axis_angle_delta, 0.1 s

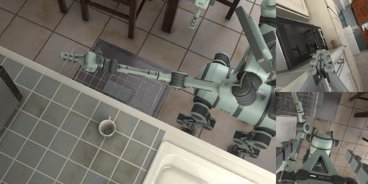R 404 51 1128, 0 0 -100, 0 -100 0, 116. L 901 391 912, 87 37 32, 43 -89 -14, 0. Camera 329 982 2378, 11 -37 -92, -90 -43 6

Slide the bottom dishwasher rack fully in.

right position: 0.0 0.0 0.0
left position: 0.0 -6.1 -4.8; rotation: 0.81 0.41 -0.42 20.0; gripper: 0.0
